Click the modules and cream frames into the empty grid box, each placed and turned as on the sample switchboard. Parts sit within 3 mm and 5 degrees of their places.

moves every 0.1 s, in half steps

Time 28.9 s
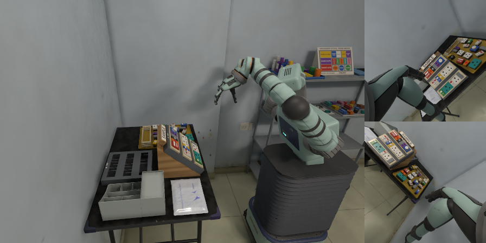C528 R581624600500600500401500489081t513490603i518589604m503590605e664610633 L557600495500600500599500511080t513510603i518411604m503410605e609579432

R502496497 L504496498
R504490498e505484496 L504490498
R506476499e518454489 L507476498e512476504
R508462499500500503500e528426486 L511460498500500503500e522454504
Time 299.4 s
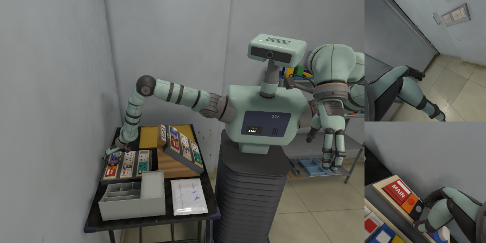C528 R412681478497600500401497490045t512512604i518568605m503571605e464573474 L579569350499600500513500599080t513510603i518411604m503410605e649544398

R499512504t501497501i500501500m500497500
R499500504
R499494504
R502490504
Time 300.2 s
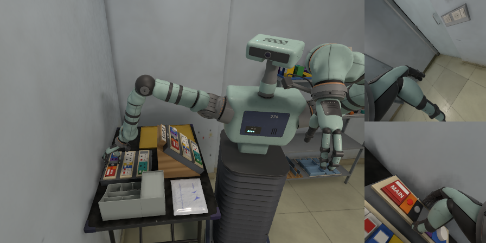C528 R412680478497600500401497490048t513509605i518569605m503570605e465571472 L577568350500600500513500599080t513510603i518411604m503410605e649544398

hold
hold
R502496501
hold
R503490502t500496500i500504500m500504500
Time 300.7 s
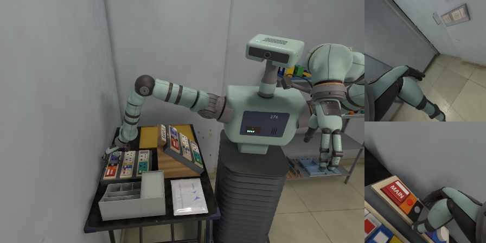C528 R411680478498600500401498490048t513509605i518570605m503570605e465571472 L577568350500600500513500599080t513510603i518411604m503410605e649544398

R503476502500500497500t500490500i500510500m500510500
R502458504501498496500t500485500i500515500m500515500
R507438510500494497500t500484498i500515499m500516500
R512424517500490500500i500510499
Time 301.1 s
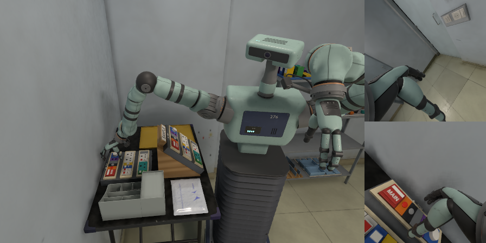C528 R412674478499600500401499488072t513497605i518582606m503581605e468565469 L577568350500600500513500599080t513510603i518411604m503410605e649544398

R520416527500484500500
R525414536500476500500
R533420547500470500500
R539426554501464498500
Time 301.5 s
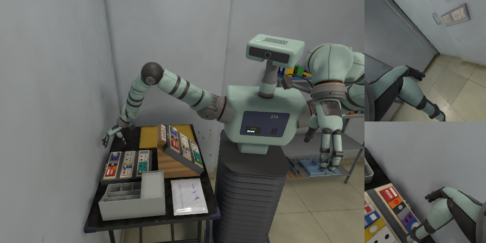C528 R417655486499600500404499471081t513490603i518588605m503589605e474556465 L577569350500600500513500599080t513510603i518411604m503410605e649544398

R544434558501460498500
R544444558500462500500
R537458550498466499500
R527472538498474499500
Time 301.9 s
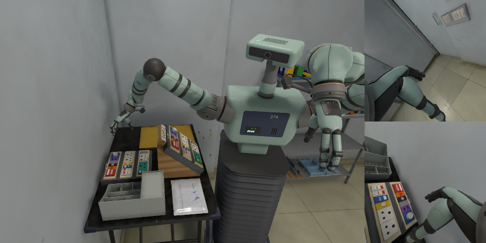C528 R426643498500600500416500446081t513490603i518588605m503589605e476553467 L577568350500600500513500599080t513510603i518411604m503410605e649544398

R513486520
R505494506
hold
hold
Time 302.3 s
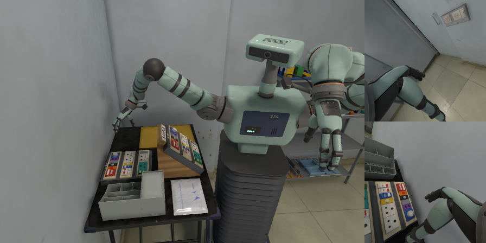C528 R427641500500600499419500441081t513490603i518588605m503589605e475553468 L577569350500600500513500599080t513510603i518411604m503410605e649544398

hold
hold
hold
hold
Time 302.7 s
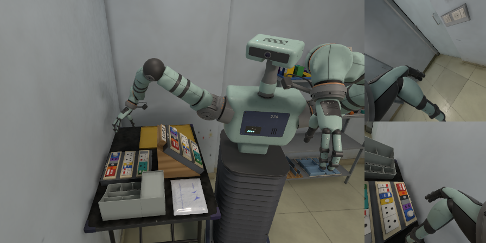C528 R427641500500600499419500441081t513490603i518588605m503589605e475553469 L577568350500600500513500599080t513510603i518411604m503410605e649544398

hold
hold
hold
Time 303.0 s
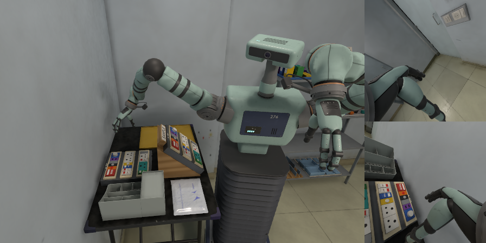C528 R427641500500600499419500441081t513490603i518588605m503589605e475553468 L577569350500600500513500599080t513510603i518411604m503410605e649544398

hold
hold
hold
hold
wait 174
done
